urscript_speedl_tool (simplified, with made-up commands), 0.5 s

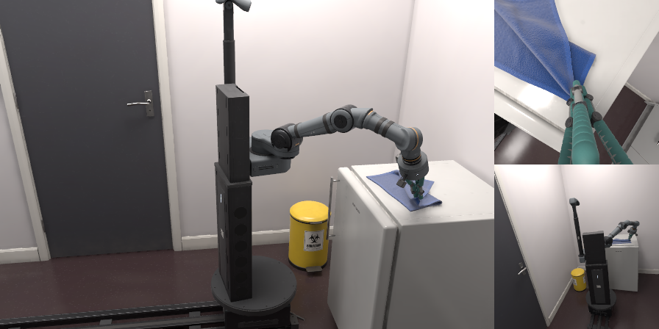R 649 773 1502, 36 88 31, 93 -34 -12, 5. Base. Camera 1678, 0 39 92, 100 1 0

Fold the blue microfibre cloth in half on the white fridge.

speedl(in_tool([-0.011, -0.012, 0.044, 0.02, 0.01, 0.01]), a=5)
rq_move(194)
set_base([0.000, 0.000, 0.000])
